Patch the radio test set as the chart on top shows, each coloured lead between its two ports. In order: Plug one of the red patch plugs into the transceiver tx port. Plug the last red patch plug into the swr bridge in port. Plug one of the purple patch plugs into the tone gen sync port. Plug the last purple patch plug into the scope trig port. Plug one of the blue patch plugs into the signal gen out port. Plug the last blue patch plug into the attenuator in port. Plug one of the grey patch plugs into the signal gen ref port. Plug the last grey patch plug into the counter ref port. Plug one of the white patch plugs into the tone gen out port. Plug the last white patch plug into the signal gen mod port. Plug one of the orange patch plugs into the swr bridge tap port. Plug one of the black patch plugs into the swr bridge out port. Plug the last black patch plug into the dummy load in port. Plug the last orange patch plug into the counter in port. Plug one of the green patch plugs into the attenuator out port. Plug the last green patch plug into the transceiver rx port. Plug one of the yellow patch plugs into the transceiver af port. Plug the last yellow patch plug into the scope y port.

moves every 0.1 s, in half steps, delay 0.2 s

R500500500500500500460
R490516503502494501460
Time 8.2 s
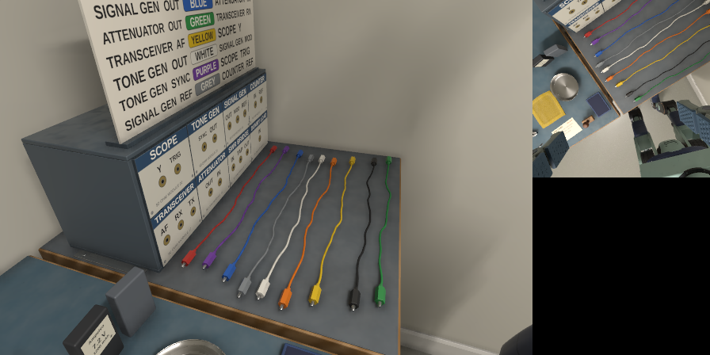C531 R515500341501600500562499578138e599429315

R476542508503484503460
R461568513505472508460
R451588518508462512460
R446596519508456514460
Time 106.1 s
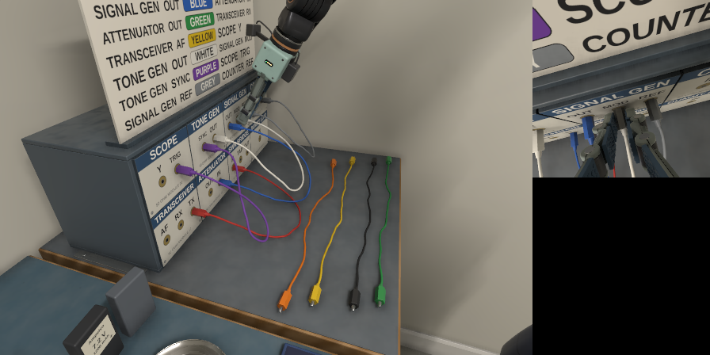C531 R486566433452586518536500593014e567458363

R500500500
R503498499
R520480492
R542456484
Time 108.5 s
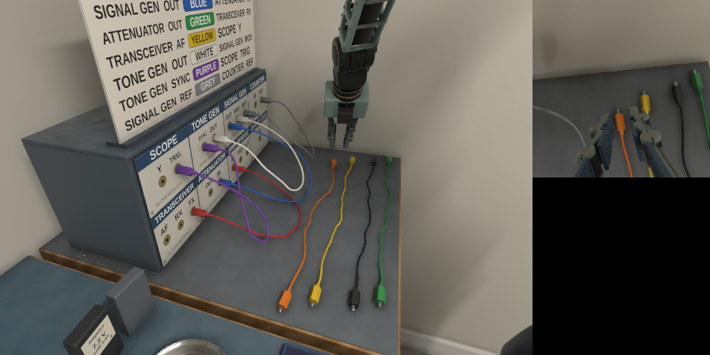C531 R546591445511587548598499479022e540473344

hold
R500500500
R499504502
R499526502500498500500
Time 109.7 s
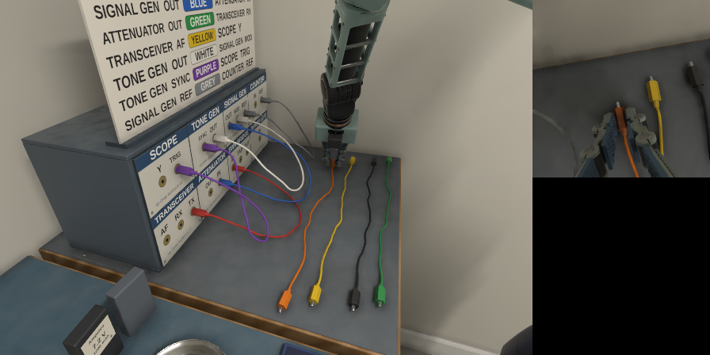C531 R544605445512586549597500476015e537484348

R500502500500498500500
R503480499500494500500
R506458496498486499500
R510450495498468499500
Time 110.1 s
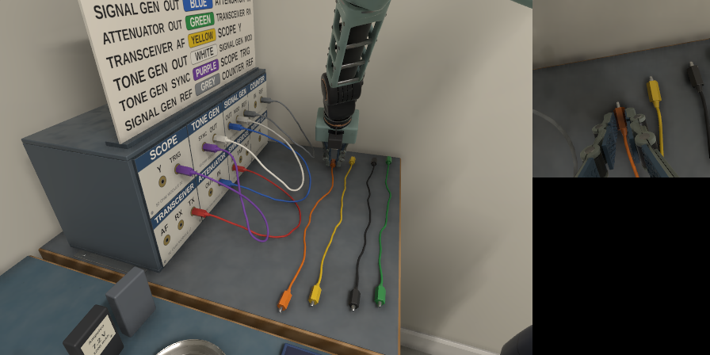C531 R544605445512586549597500476014e537483348

R515456495498452499500
R514460497498446499500
R510458495500444500500
R506458489499444502500
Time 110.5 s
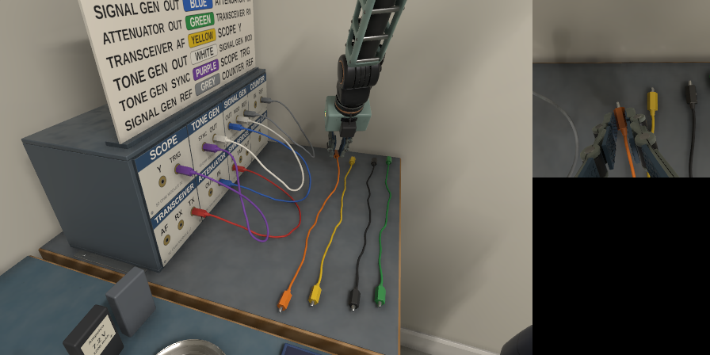C531 R546596444501587550600500499014e551467355

R503458486497444501500
R498462478498444499500
R491470467498442499500
R483476453497442501500
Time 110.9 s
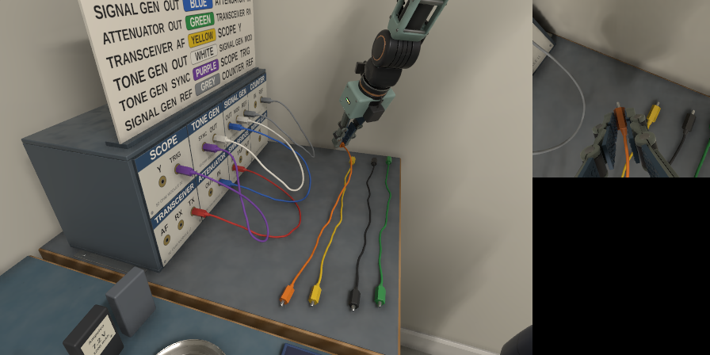C531 R547587442480587546592500540014e582452367

R473484447499444502500
R449498441499446502500
R425514443498448499500
R406530472498460499500
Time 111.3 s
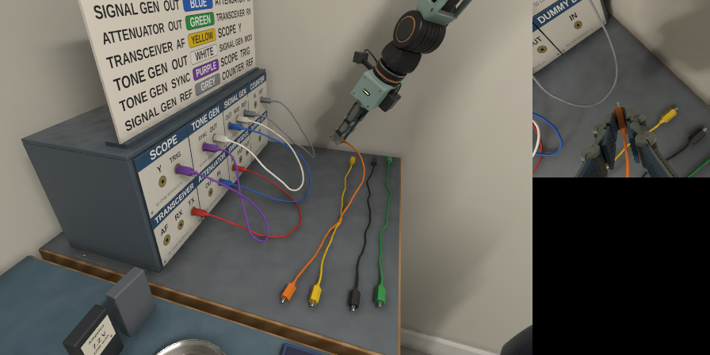C531 R544581433463586534567499574014e605449371

R393542497497470501500
R388542514499480502500
R385534522500490500500
R386528520502496501500
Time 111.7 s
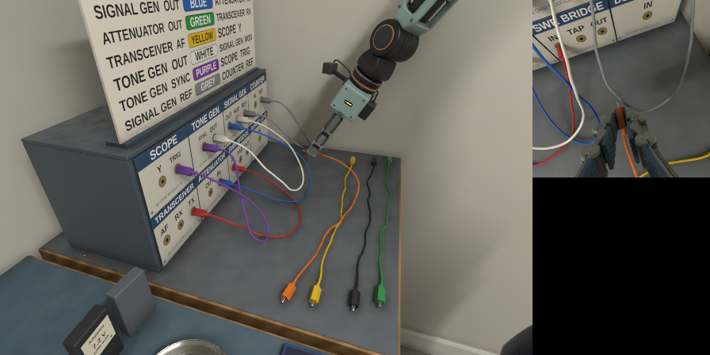C531 R525586426454587520540500592014e602457379

R393524514502498501500
R416518509
R439508509
R468502505
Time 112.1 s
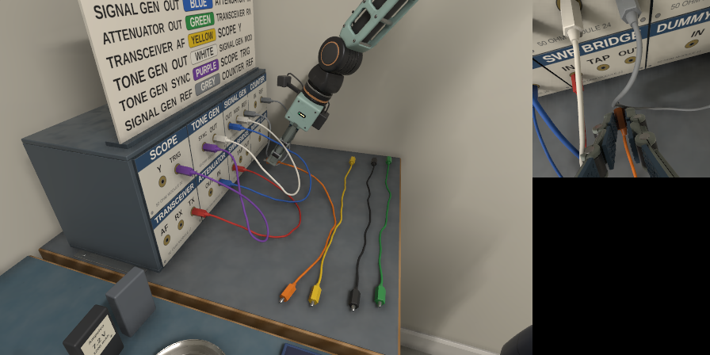C531 R501593430453587517534500594014e585469383

hold
R500500500
hold
hold
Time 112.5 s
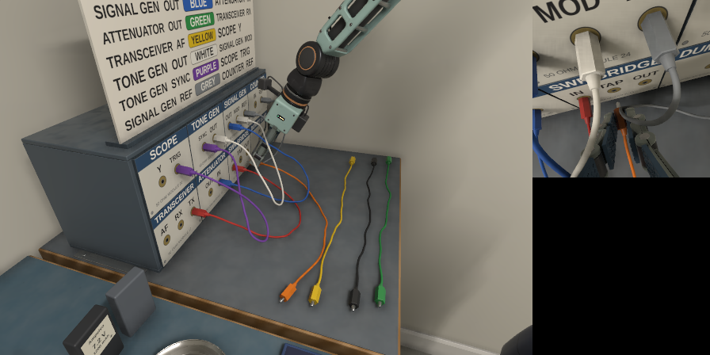C531 R492594431453587518535500594014e578472382

hold
hold
hold
hold
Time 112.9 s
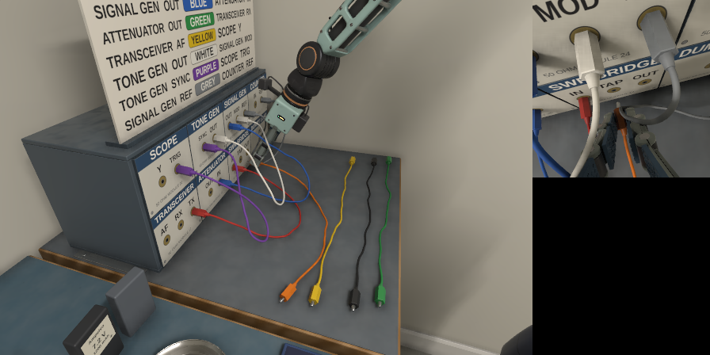C531 R492594431453587518535500594014e578472383

hold
hold
hold
R519494490500488500500
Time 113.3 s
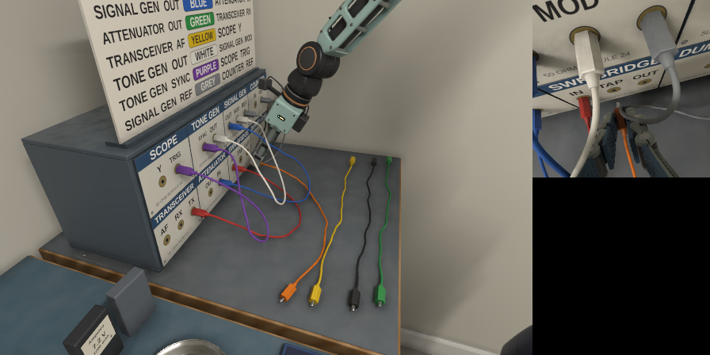C531 R492594431453587518535500594014e578472383

R538488478500474500500
R548482473500466500500
R548480469498462499500e575496521
R539482470498466499500e562498517
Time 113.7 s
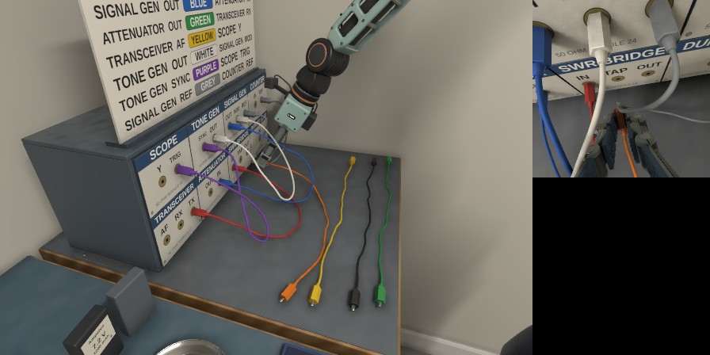C531 R498592428451586512523499597014e584471385

R530486477498476499500e545498510
R517494487498486499500e523500506
hold
hold
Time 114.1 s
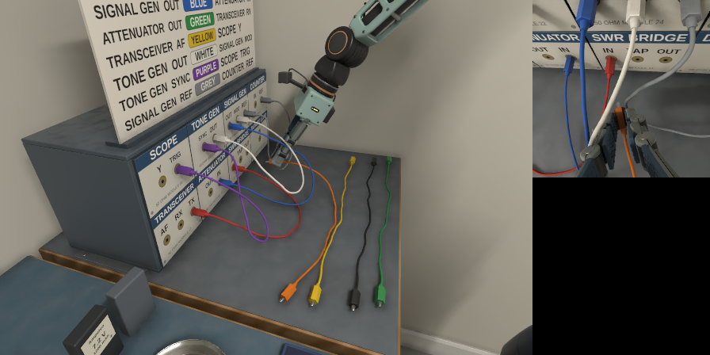C531 R505588423450587501502500600014e597470388

hold
hold
R503500497500514500500
R505500493502530501500
R506498489502542501500
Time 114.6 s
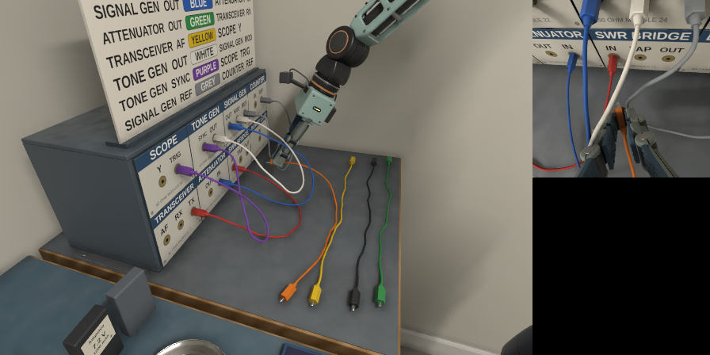C531 R506588423450587500501500600014e598470388

R508498490500550500500
R510498491500552500500
R507498492500550500500
R507498494500540500500
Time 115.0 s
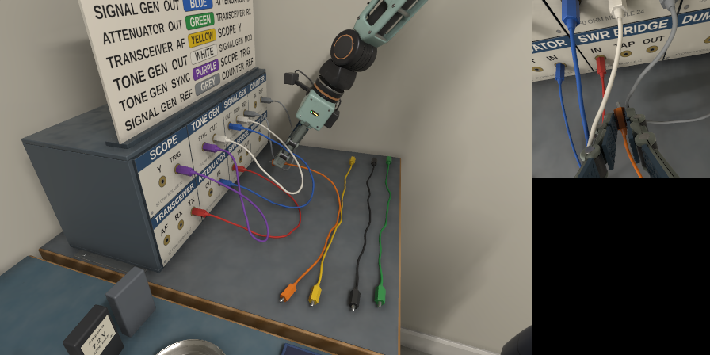C531 R507588421452586514529500596014e591462380

R506498496500528500500
R503500497500514500500
R501500498501504498500
hold
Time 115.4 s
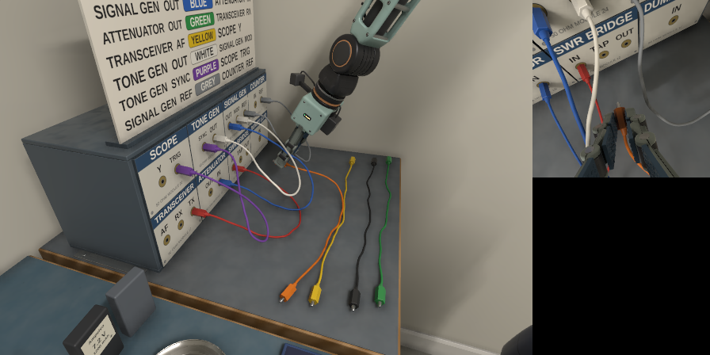C531 R509588419458586528557501582014e579456369

hold
hold
hold
hold
